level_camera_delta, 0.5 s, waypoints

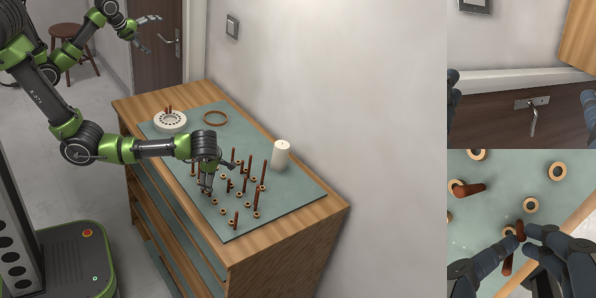R 9 893 908, 0 100 0, -28 0 -96, 3, tips 0 -11 145, 12 11 147, -12 7 146. L -254 664 1553, 77 38 52, -31 93 -21, 126, tips 0 75 145, 12 -74 147, -12 -74 147. Base. Camera 1825, 4 63 78, 100 -6 0

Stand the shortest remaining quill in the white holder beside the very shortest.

R484411533499499500497t500501499i500497499m500499500 L500500500500500500500
